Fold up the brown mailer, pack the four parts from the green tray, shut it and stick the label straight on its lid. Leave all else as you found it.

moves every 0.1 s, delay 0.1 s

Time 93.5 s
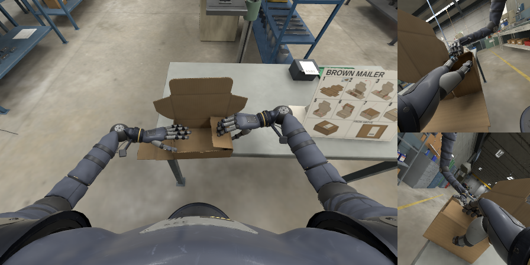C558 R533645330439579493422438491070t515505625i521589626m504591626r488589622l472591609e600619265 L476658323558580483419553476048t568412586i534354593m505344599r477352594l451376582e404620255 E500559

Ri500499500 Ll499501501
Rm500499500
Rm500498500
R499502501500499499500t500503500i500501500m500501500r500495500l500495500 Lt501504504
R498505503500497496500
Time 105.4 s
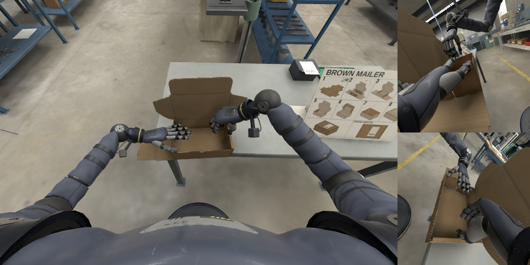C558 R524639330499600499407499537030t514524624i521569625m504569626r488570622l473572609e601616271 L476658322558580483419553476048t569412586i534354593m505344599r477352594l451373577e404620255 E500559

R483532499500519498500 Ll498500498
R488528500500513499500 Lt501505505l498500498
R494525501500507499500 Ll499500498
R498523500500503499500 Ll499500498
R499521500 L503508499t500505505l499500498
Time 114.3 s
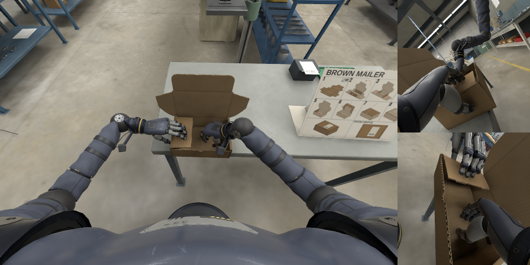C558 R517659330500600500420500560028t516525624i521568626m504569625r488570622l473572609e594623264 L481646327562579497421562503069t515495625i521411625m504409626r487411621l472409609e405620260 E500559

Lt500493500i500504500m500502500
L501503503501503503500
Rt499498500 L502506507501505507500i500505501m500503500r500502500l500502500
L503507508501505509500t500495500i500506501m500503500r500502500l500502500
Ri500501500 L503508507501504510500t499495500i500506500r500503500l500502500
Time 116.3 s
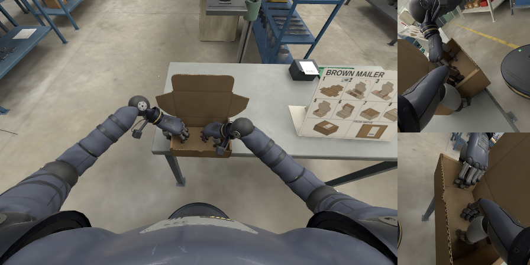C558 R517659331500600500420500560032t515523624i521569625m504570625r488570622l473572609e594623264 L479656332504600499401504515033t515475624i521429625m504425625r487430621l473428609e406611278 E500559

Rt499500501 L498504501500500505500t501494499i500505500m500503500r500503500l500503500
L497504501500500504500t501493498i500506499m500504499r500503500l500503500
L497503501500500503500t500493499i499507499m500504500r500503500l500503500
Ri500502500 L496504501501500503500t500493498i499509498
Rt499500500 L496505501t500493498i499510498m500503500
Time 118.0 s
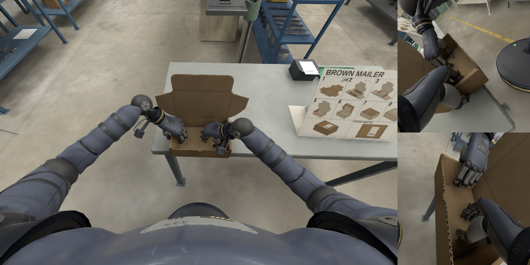C558 R516659330500600500420500560030t515524624i521569626m504569625r488570622l473572609e594623264 L477656332496600500401496516022t516468623i521430625m504431625r488434621l473433609e406610279 E500559

L496501502t502482493i499518495m500506498
Ri500500499 L497500502t502481492r500503499
hold
Lt502479492i500520495m501507498r500504499
Rt499500500i500498500 Lt502478491i500520494
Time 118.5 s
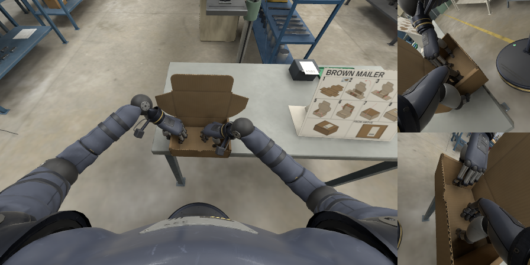C558 R516659330500600500420500560030t516525624i521570625m504569625r488570622l473572609e594623264 L477656332495600500401495516021t516467623i521431625m504432624r487435621l473433609e406610279 E500559

hold
Lt502474489i499522493m500509497l500504500
hold
L499499501
Rt498500500 Lt503476490m500505499r500501500l500502500
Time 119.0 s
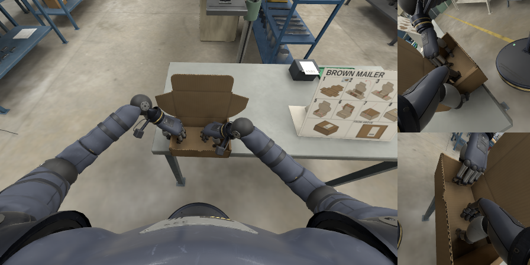C558 R517659330500600500420500560030t516524624i521569625m504569625r488570622l473572609e594623264 L476657332495600500401495515009t515463622i522438624m504439623r488438620l472436609e406610279 E500559

Ri501499500
L502497500t503479491i499514496m500503500r500501500l500503500
Rt498501500 Lt503478490i499515495m500504499r500501500l500503500
Li499516495m500505499l500503500
Ri500500501 Lt503477490i498517494m500505499r500501500l500503500
Rt498502500 Lt503476489r500501500
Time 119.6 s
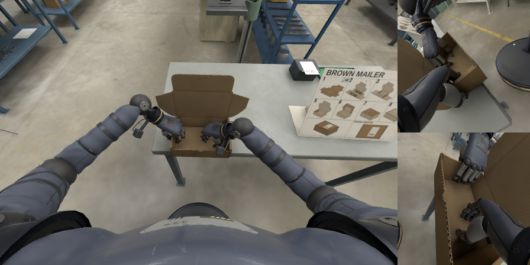C558 R517659330500600500420501560030t516524624i521569625m504569625r488570622l473572609e594623264 L476656332495600500401495515004t516461622i522441625m504442623r488439620l472440610e406610279 E500559

Lt503475488i498518493m500506498l500502500
hold
R502506501499499499500i500501500 L502499502
R502506506499498499500i500502500 L502499506500498500500
R502506515499495499500 L501499510500495500500
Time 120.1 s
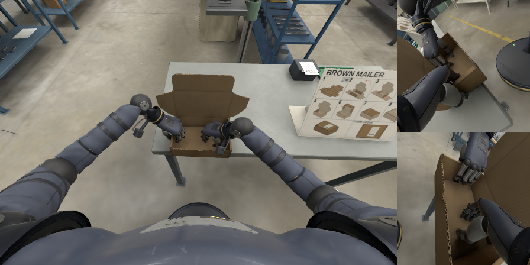C558 R517659331500600499420501559030t515523625i521567625m504569625r488570622l473572609e594623265 L476656333495600500401495514004t514461622i519442625m504443623r488440620l472443610e406610280 E500559

R502506525500493499500 L501499515500493500500
R502506532500491499500i500504501 L501500519500492501500t505473488i501518493m501507497r500501500l500502500
R502506535500490499500t497503499 L501500520500491501500
R502506532500491500500i500505501 L501499519500491500500
R502506524500494500500t497503500 L500500515500493500500i498517493m500508496r500501500
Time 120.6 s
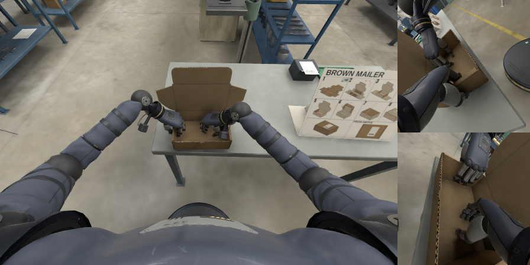C558 R517660347501600499411501546027t514525624i521566625m504568625r488570622l473572609e590618278 L477656342495600500400495499004t515461623i523443625m505442624r488441620l472444610e409610282 E500559

R502505516500496499500i500506502 L500500509500496500500
Rt499501500i500507502m500502501
R502506503
Rt501498500i499507501
Rt502498500i499508501 L500500501
Lt503483493i499510496m500505497
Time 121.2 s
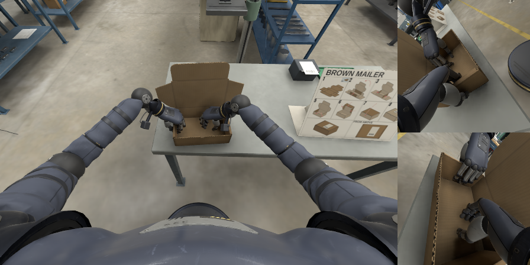C558 R517659351501600499409501542029t515525624i521568625m504569625r488570622l473572609e588617282 L477656345495600499400495496004t515461623i522442625m504442624r488441620l472444610e410610283 E500559

Ri499508501 Lt500497499i500502499m500501499l500501500
Lt500501500i500499500m500499500r500499500l500499500
Ri499508501 Lt500502500i500498500m500498500r500497500l500498500
Lt500503500i500497500m500496500r500495500l500498500
Lt500507500i500494500m500493500r500493500l500491500
Lt501511500i500491500m500490501r500491501l500486499
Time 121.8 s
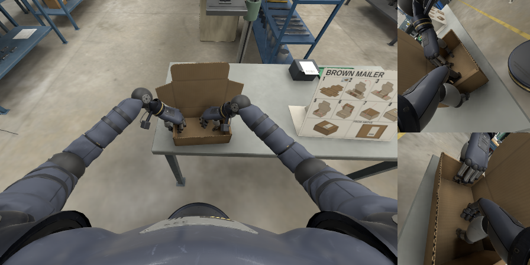C558 R517659351501600500409501542030t515525624i520569625m504569625r488570622l473572609e588617282 L477656345495600500400495496014t514466624i522438625m504437624r488436620l472440610e410610283 E500559

Lt501509501m500494501r500494501l501489499
Li499496500l501494499
Ll500498500
Ri500507501 Lt500501500
Ri501506502
Rm499500501 L500496501
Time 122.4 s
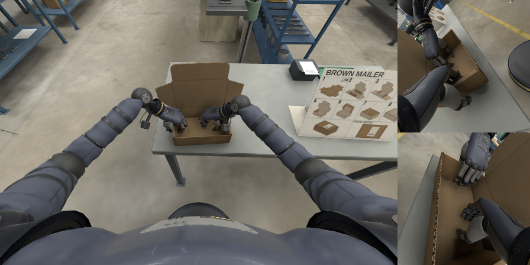C558 R517659351501600500410501543030t515525624i521570625m504569625r488570622l473572609e588617282 L477656345495600500400495496030t515475624i521431625m504431625r488431621l472428609e410610283 E500559

L500484501
L500472501
L500466501
L497467501500499498500
L491475501500499494500
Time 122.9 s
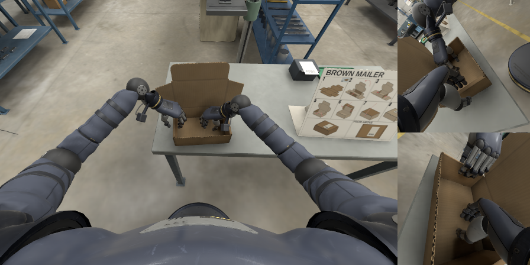C558 R517659351500600500410500543030t515525624i521569626m503569626r488570622l473572609e588617282 L476642345496600500400496495030t515476624i521431625m504431625r488431621l472428609e407606286 E500559

Ri500506500m500500499 L487487500500499491500
L488502500500499491500
L491512500500499494500
L496513500
R501501499 L499511500
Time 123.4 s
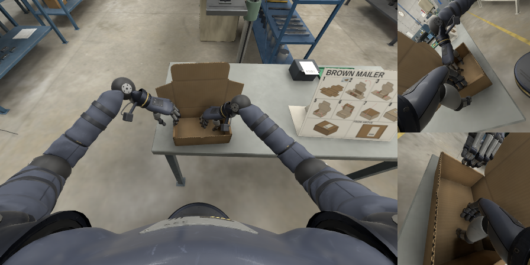C558 R517660351501600500410501543030t515525624i521570625m503569625r488570622l473572609e588617282 L472641344509600501401509493030t515476624i521431625m504431624r488431621l472428609e403607280 E500559

R501488500 L499514501499500500500m500499501
R500474501i500503501 L498516501m500498502
R500465502i500496500
R503466500500503500500i500494499 L497510500i500498501m499497504
R510472496499509500500i500495499e509498497 L498499500m499496504
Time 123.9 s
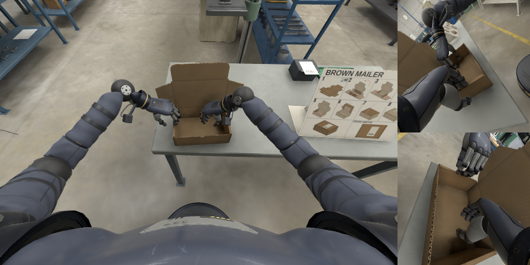C558 R517648351502600500410501543031t515525624i521573626m503569625r488570622l473572609e589614284 L472641345511599501401511494028t515476624i521432625m504432623r488431621l472428609e403608280 E500559

R519477491498515499500e513501490 L499489499498497503500
R529479486498522498500 L501484495498491503500m500497502
R538480481498528498500 L504483490499485503500m500501499
R546483476498533499500 L506489486499479503500
R551486476499535499500 L506493484498474503500i500501500
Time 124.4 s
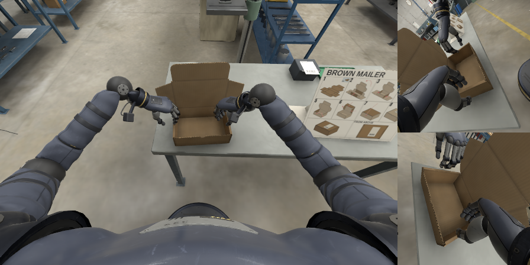C558 R535634341502600496439505579030t515525624i521569625m503569625r488570622l473572609e602614273 L473634340506600500404506472030t515476624i521430626m504430626r488431621l472428609e399606276 E500559

R553488477499534499500 L506494483497470503500
R549490479498532499500 L507494482497467503500
R542492481498527499500 L508494480497466504500
R534493485499522499500 L508494480497467504500
R526495489499517499500 L507494482498468503500
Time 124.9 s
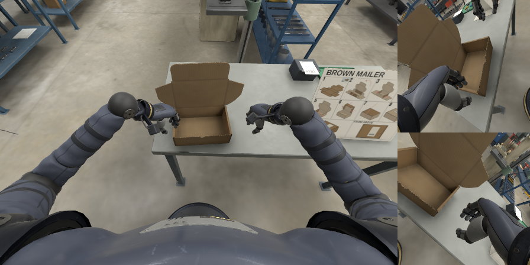C558 R560629330500600494490506599030t515525624i521569625m503569625r488570622l473572609e614612257 L476631330501600497437498422030t515476624i521431626m504430626r488431621l472428609e400611270 E500559

R517497493499511499500 L506494484498471503500
R508499497 L505495487497476503500
L504497489497481502500
R500501500 L503498492498485502500
R499501500500500500500 L502499494499490502500
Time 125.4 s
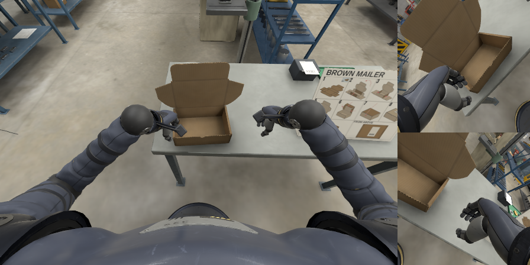C558 R564628328500600493500507600030t515525624i521569625m503569625r488570622l473572609e615611254 L479629323500600493473494404030t515476624i521431626m504430626r488431621l472428609e408617270 E500559

hold
R500500500
L500500500
hold
hold
hold
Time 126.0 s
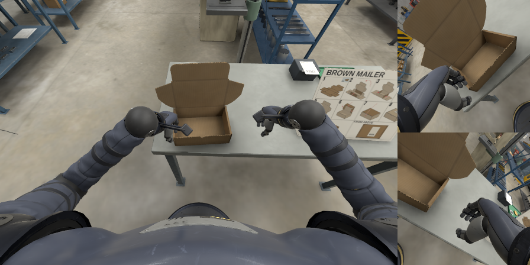C558 R564628328500600493500507600030t515525624i521569625m503569625r488570622l473572609e615612254 L479628322498600493479493403030t515476624i521431626m504430626r488431621l472428609e411618272 E500559

L500500499
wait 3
B500500497
B500500489
B500500479
L501500500 B500500470
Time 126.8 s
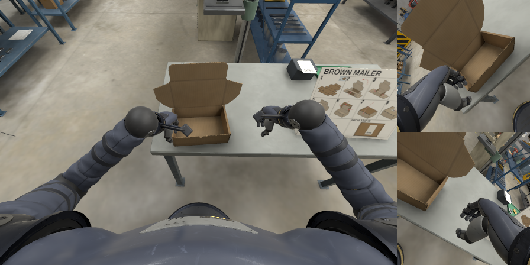C558 R564628328500600493500507600030t515525624i521569625m503569625r488570622l473572609e616612254 L479628322499600493479493403030t515476624i521431626m504430626r488431621l472428609e412618271 E500559

R501500499 B500500463
R501500499 B500500455
L501500500 B499500447
R501500500500501500500 B499500440
R501500499 L501499499 B500500435
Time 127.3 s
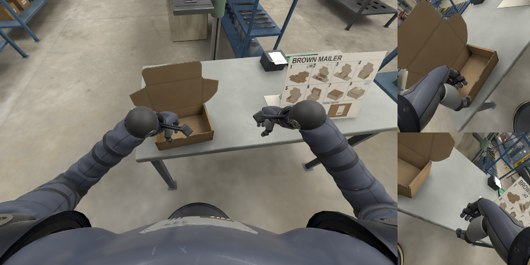C558 R565628328500600493500507600030t515525624i521569625m503569625r488570622l473572609e616612254 L480628322499600493479493403030t515476624i521431626m504430626r488431621l472428609e412618272 E500559

B500500430
B500500426
B499500422
B499500420
B500500419
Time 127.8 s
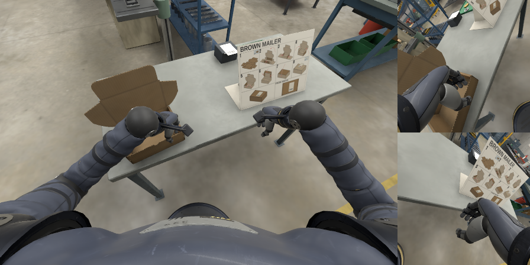C558 R565628328500600493501507600030t515525624i521569625m503569625r488570622l473572609e616612254 L480628322498600493479493403030t515476624i521431626m504430626r488431621l472428609e412618272 E500559

B500500419
B499500420
L500500500 B499500422
B500500425
B500500429
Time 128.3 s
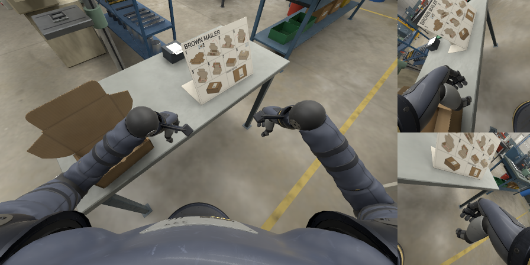C558 R564628328500600493501507600030t515525624i521569625m503569625r488570622l473572609e615612254 L480628322498600493479493403030t515476624i521431626m504430626r488431621l472428609e412618272 E500559

B499500434
B499500440
B500500446
B500500453
B500500461
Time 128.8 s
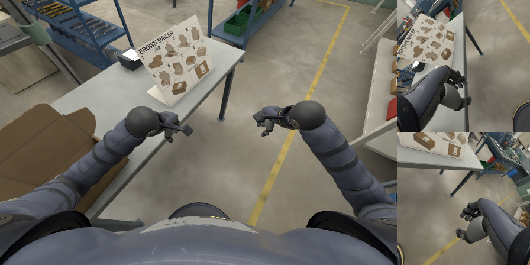C558 R564628328500600493501507600030t515525624i521569625m503569625r488570622l473572609e615612254 L480628322498600493479493403030t515476624i521431626m504430626r488431621l472428609e412618272 E500559

R499500501 L499500500 B500500470
B500500479
B500500488
R499500500 L498500499 B500500495
R499500500500499500500 B504500496
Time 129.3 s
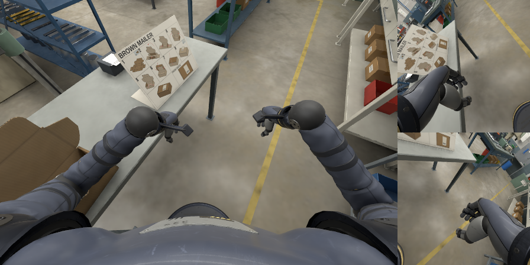C558 R564628328500600493501507600030t515525624i521569625m503569625r488570622l473572609e615612254 L479628322498600493479493403030t515476624i521431626m504430626r488431621l472428609e411618272 E500559

B510500492
L501501502 B517500486
B524499480
B530499474
B535499470
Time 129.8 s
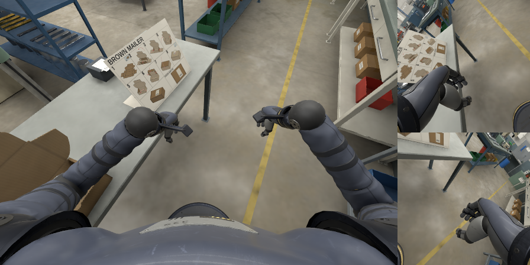C558 R564628328500600493500507600030t515525624i521569625m503569625r488570622l473572609e616612254 L479628322499600493479493403030t515476624i521431626m504430626r488431621l472428609e411618272 E500559

B541499465
B547498460
R501501501 B551498455
B555498452
B560497449
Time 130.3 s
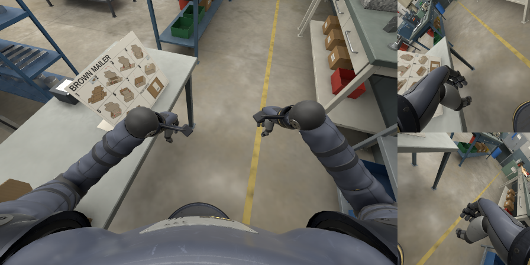C558 R564628328500600493500507600030t515525624i521569625m503569625r488570622l473572609e616612254 L479628322499600493479493403030t515476624i521431626m504430626r488431621l472428609e412618271 E500559

L501500500 B564497444
R501500501500501500500 B566496443
L501500501 B568496441
B570496440
B571496439
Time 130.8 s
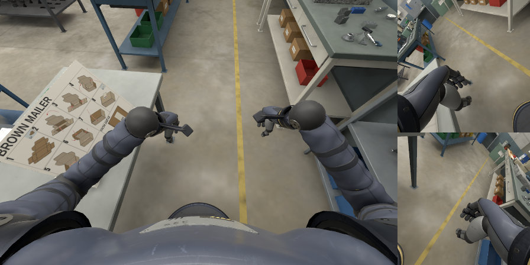C558 R565628328500600493501507600030t515525624i521569625m503569625r488570622l473572609e616612254 L480628322499600493479493403030t515476624i521431626m504430626r488431621l472428609e412618272 E500559

B572496437
L501500500 B572495437
B571495438
B570496441
B568496443
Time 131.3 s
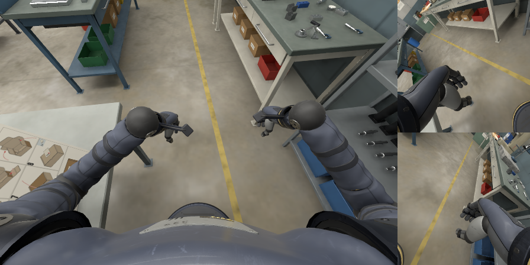C558 R564628328500600493501507600030t515525624i521569625m503569625r488570622l473572609e616612254 L480628322498600493479493403030t515476624i521431626m504430626r488431621l472428609e412618271 E500559

B566496443
B563496446
B559497450
B555497453
B551497456
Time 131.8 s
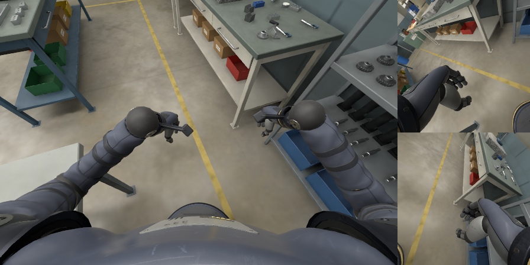C558 R564628328500600493501507600030t515525624i521569625m503569625r488570622l473572609e616612254 L480628322498600493479492403030t515476624i521431626m504430626r488431621l472428609e412618271 E500559

B546498460
B541498466
B535498471
B529499476
R499499499 L499499498 B523499483
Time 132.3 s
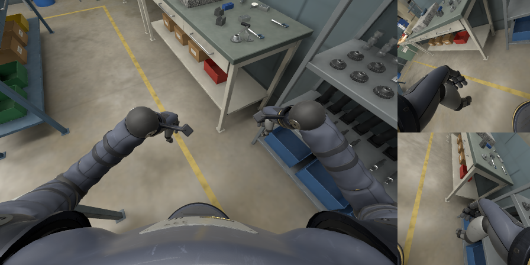C558 R564628328500600493501507600030t515525624i521569625m503569625r488570622l473572609e615612253 L479628322498600493479492403030t515476624i521431626m504430626r488431621l472428609e412618271 E500559

R498499499500499500500 B517499488
B511499493
hold
B502499500
B504499502
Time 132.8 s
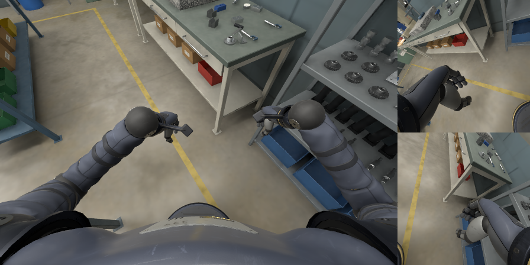C558 R564628328500600493500507600030t515525624i521569625m503569625r488570622l473572609e615612254 L479628322498600493479493403030t515476624i521431626m504430626r488431621l472428609e411618271 E500559

B509499507
B513499513
B517500519
B520500524
L499500500 B524500528
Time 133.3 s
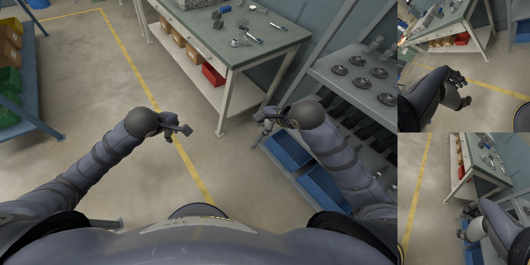C558 R564628328500600493500507600030t515525624i521569625m503569625r488570622l473572609e615612254 L479628322498600493479493403030t515476624i521431626m504430626r488431621l472428609e411618271 E500559

L499500500500499500500 B528501533
B531501539
R499501502 B535501541
B538502544
B542502548
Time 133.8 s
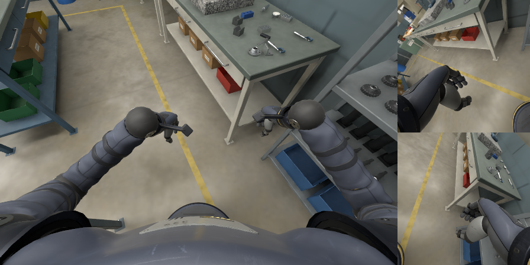C558 R564628328500600493500507600030t515525624i521569625m503569625r488570622l473572609e615612255 L479628322498600493480493402030t515476624i521431626m504430626r488431621l472428609e411618272 E500559

L499500500 B545503550
B548503552
R499500501 B550504554
B553504555
B556504556
